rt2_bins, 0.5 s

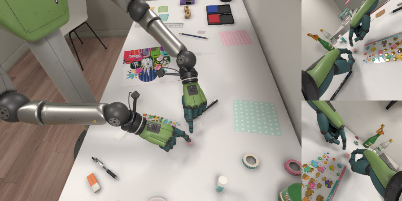R 662 -58 20, 24 10 -97, 90 36 26, 0, tips 33 78 94, 29 109 121, 5 40 64, -10 38 59, -22 37 55. L 672 75 12, 17 -20 -97, -64 72 -26, 0, tips 33 -78 94, 29 -110 121, 6 -40 64, -10 -38 59, -22 -38 55. Camera 858 -326 621, -46 49 -74, 81 57 -12

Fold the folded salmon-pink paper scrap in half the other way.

0 137 127 119 129 128 179 255 128 128 128 128 128 128 128 128 128 128 128 128 128 128 128 124 115 126 128 128 128 255 128 128 128 128 128 128 128 128 128 128 128 128 128 128 128
